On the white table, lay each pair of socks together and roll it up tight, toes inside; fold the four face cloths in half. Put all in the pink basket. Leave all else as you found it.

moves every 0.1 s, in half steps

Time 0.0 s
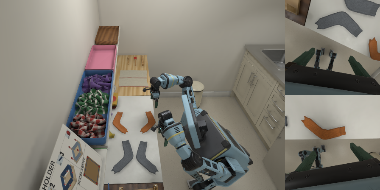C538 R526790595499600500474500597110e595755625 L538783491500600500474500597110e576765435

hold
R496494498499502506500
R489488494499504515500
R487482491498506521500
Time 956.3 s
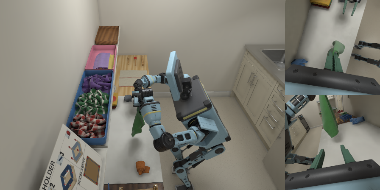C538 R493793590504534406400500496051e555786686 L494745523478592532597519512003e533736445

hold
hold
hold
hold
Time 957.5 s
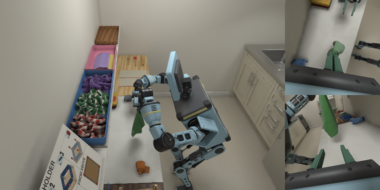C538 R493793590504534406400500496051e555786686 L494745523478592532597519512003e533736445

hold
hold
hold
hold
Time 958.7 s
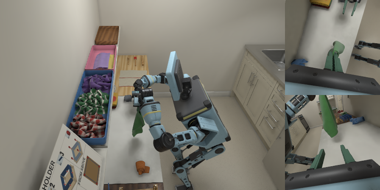C538 R493793590504534406400500496051e555786686 L494745523478592532597519512003e533736445

hold
hold
hold
hold
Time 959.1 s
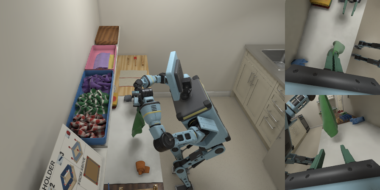C538 R493793590504534406400500496051e555786686 L494745523478592532597519512003e533736445

hold
hold
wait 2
R501500498 L500498500504494497500
L499498502505486496500
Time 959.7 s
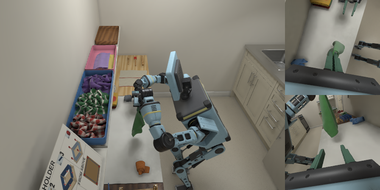C538 R493793590504534406400500496051e555786686 L494745523478592533597519513003e533736445

R500500496 L497498501506478492500
R501498494499498502500 L499498502507472490500
R502498492 L499496502507470490500
R502496492 L499496502507470490500
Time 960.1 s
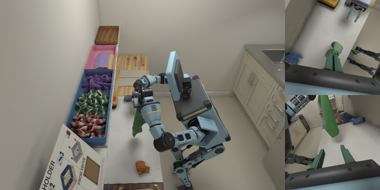C538 R494793589505534406400500495051e554787685 L494744523477592533594511533003e533735445

R501498494498500499500 L499496502507470490500
R501498494 L499496502507468490500
R501498494 L499496502507470490500
R501498494 L499498502507470490500e505490498
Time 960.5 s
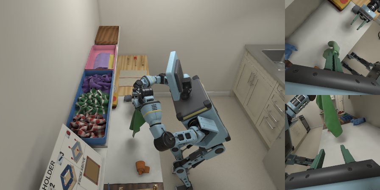C538 R494793587505533406400500495051e553787685 L494743523476591533584502554003e533734445

R501498494497500501500 L499498502507470490500
R503498495 L497496501507470490500
R501498494 L497496501507470490500
R501498494 L499496502507470490500
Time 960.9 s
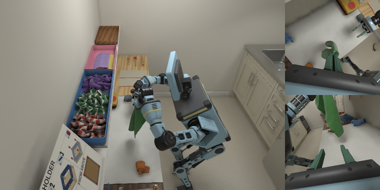C538 R494792586505532405400500495051e553787685 L493743524476591533570493571003e534732445

R501498494 L499498502507470490500
R501498494 L499498502507470490500
R501498494498500499500 L499498502507470490500
R501498494 L499496502507470490500e506488501
